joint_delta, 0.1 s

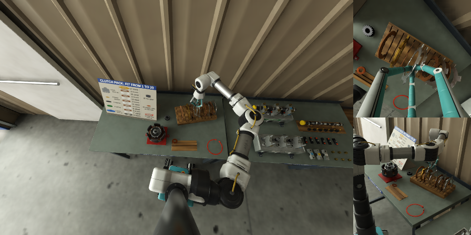R joints 88 23 -91 69 -91 88 -64, 613 -46 182, 0 0 -100, 36 -93 0, 0, tips 0 -4 199, 4 2 199, -5 2 199. Torso joints 463. Base. Camera 41 7 1116, 41 9 -91, 20 -98 0

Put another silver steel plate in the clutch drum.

R513574505646508515571502t500509497i488494495m511493495 T503 B500500500
